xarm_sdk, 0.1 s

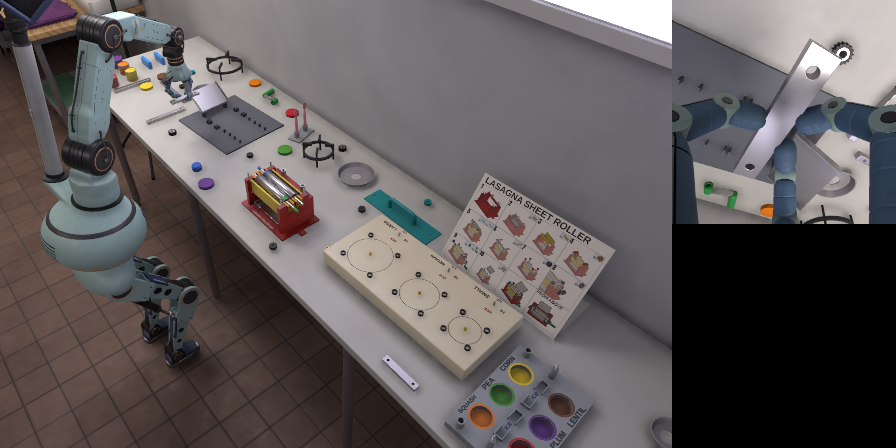R 436 180 181, 0 -1 -100, 9 100 -1, 22, tips 0 -23 132, 15 9 132, -15 10 132. Base. Camera -454 -1531 1250, 52 51 -69, 70 -71 0
arm.set_servo_cartesian([435.7, 179.9, 181.3, -179.7, 0.3, 174.8])
arm.set_gripper_position(135)
arm.move_thumb(0.0, -22.7, 132.3)
arm.move_index(14.9, 9.2, 131.8)
arm.move_middle(-14.7, 9.6, 131.5)
base.move(0.0, 0.0, 0.0)

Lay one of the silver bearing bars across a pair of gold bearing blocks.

arm.set_servo_cartesian([435.8, 179.3, 181.4, -179.7, 0.3, 174.8])
arm.set_gripper_position(47)
arm.move_thumb(0.0, -18.4, 130.3)
arm.move_index(14.4, 4.6, 130.4)
arm.move_middle(-14.5, 5.7, 130.3)
base.move(-0.6, -4.9, 0.0)
